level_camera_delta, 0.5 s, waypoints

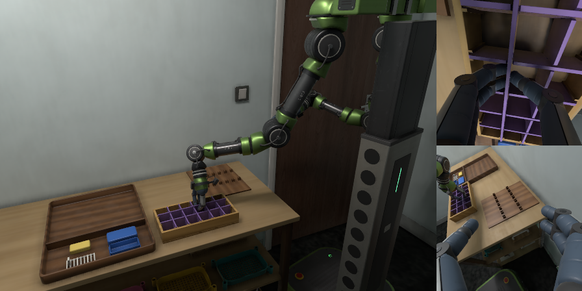R 304 511 1547, -87 48 -13, -4 19 98, 90, tips 0 -54 145, 12 53 147, -12 53 147. L -100 758 1128, -10 99 8, 38 11 -92, 0, tips 0 7 145, 12 -8 146, -12 -8 146. Base. Camera 1592, -1 39 92, 100 2 0

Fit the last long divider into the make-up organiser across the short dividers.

R500500500t500500500i500500500m500500500 L500505500500500500500t500480489i500518491m500519490 B500500500
